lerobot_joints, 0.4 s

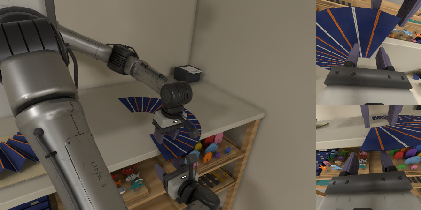R joints 7 49 -39 90 146 -66 60, 371 -218 808, 0 100 0, 100 0 9, 56. L joints 67 -10 -91 80 67 -99 0, 402 -154 876, 0 17 -98, -100 0 0, 46. Torso joints 429. Base. Camera 19 -650 1315, 50 73 -46, 84 -54 7
{"right_j1.pos": 7.4, "right_j2.pos": 48.6, "right_j3.pos": -39.2, "right_j4.pos": 89.6, "right_j5.pos": 145.8, "right_j6.pos": -65.8, "right_j7.pos": 60.4, "right_grip.pos": 60, "left_j1.pos": 66.8, "left_j2.pos": -9.6, "left_j3.pos": -90.8, "left_j4.pos": 80.2, "left_j5.pos": 67.2, "left_j6.pos": -99.2, "left_j7.pos": 0.4, "left_grip.pos": 49, "t1.pos": 429.3, "forward.pos": 0.0, "left.pos": 0.0, "turn_left.pos": 0.0}

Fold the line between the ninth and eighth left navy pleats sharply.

{"right_j1.pos": 6.5, "right_j2.pos": 49.7, "right_j3.pos": -37.3, "right_j4.pos": 92.3, "right_j5.pos": 145.2, "right_j6.pos": -64.7, "right_j7.pos": 57.8, "right_grip.pos": 60, "left_j1.pos": 65.2, "left_j2.pos": -10.0, "left_j3.pos": -92.2, "left_j4.pos": 78.4, "left_j5.pos": 65.4, "left_j6.pos": -97.0, "left_j7.pos": -0.6, "left_grip.pos": 49, "t1.pos": 429.3, "forward.pos": 0.0, "left.pos": 0.0, "turn_left.pos": 0.0}
